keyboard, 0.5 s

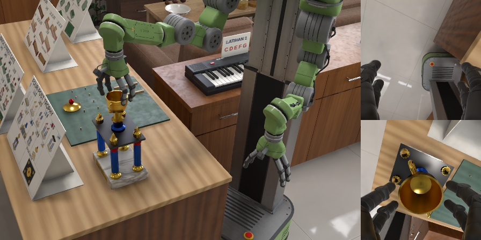R -189 855 1346, 0 100 0, -80 0 61, 82, tips 18 -49 146, 18 49 146, -18 49 147, -18 -49 147. L 346 1055 1196, 0 100 0, -78 0 63, 126, tips 18 74 147, 18 -74 147, -18 -74 147, -18 74 147. Base. Camera 1956, 2 58 82, 100 -4 0

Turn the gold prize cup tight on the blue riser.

R> f14 q14 x19 thumb 0 11 0 index 0 -10 0 middle 0 -10 0 ring 0 9 0
